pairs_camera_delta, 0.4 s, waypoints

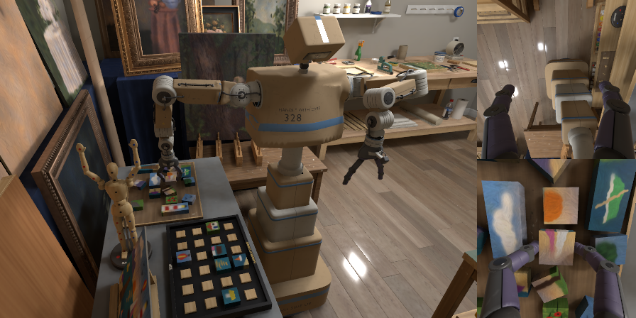R -340 100 1526, -6 75 65, 98 -7 17, 46, tips 0 -31 146, 0 31 147. L 464 74 1130, -2 86 51, -97 11 -23, 126, tips 0 75 146, 0 -74 147. Base. Camera 1648, 2 -86 -50

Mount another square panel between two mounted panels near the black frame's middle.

R: position x=+19 y=-4 z=-53 rotation rx=-0.2 ry=+7.0 rz=+3.6 grip=-15 thumb thumb_x=+0 thumb_y=+10 thumb_z=-2 index index_x=+0 index_y=-14 index_z=-3 | L: position x=+0 y=+0 z=+0 rotation rx=+0.1 ry=+0.0 rz=+0.0 | base forward=+0 left=+0 turn_left=+0.0
